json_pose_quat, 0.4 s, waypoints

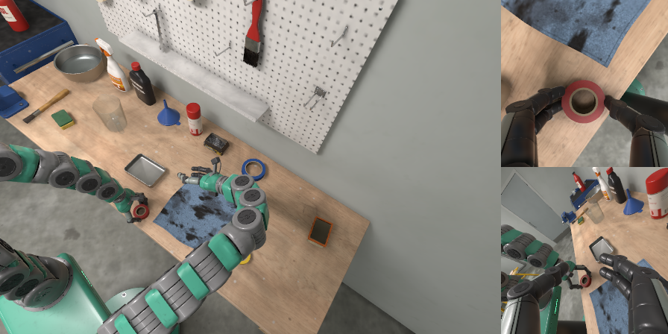R 637 75 277, -24 88 -40, 82 -3 -57, 44, tips 0 -31 145, 12 30 146, -12 30 146. L 451 199 20, 18 -20 -96, -74 -67 0, 54, tips 0 35 145, 12 -35 146, -12 -37 146. Camera 415 -352 1105, 41 31 -85, 70 -71 8
{"right": {"position": [0.637, 0.075, 0.277], "rotation": [0.518, -0.698, -0.463, -0.171], "gripper": 0.044, "thumb": [0.000, -0.031, 0.145], "index": [0.012, 0.030, 0.146], "middle": [-0.012, 0.030, 0.146]}, "left": {"position": [0.451, 0.199, 0.020], "rotation": [0.056, 0.904, -0.404, 0.127], "gripper": 0.054, "thumb": [0.000, 0.035, 0.145], "index": [0.012, -0.035, 0.146], "middle": [-0.012, -0.037, 0.146]}}

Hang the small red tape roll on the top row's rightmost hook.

{"right": {"thumb": [0.000, -0.032, 0.145]}, "left": {"position": [0.453, 0.200, 0.046], "rotation": [0.050, 0.901, -0.407, 0.140], "gripper": 0.039, "thumb": [0.000, 0.022, 0.142], "index": [0.012, -0.024, 0.145], "middle": [-0.012, -0.026, 0.144]}}
